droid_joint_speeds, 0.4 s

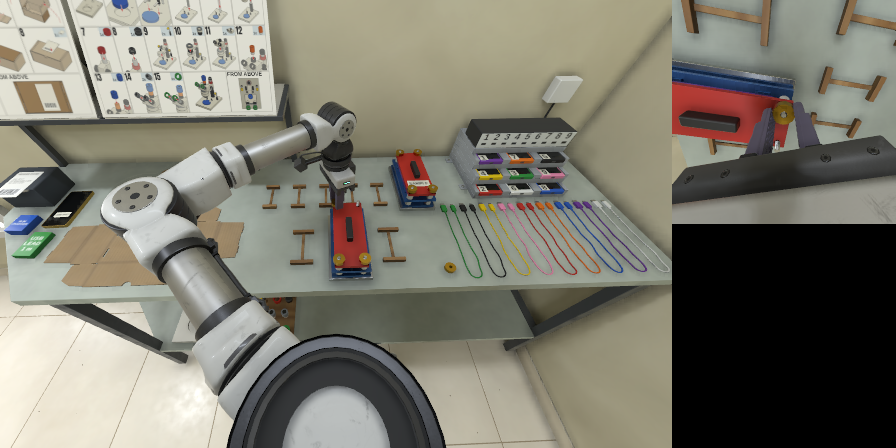R joints -52 96 88 104 84 91 14, 736 0 89, 0 -1 -100, 91 41 0, 25. Torso joints 586. Base. Head 0 50. Camera 247 0 573, 64 0 -77, 0 -100 0

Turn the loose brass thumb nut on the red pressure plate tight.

[0.02, -0.06, -0.06, -0.01, 0.06, 0.09, 1.95, 0.82, -0.005, 0.000, 0.000, 0.000, 0.00, 0.00]
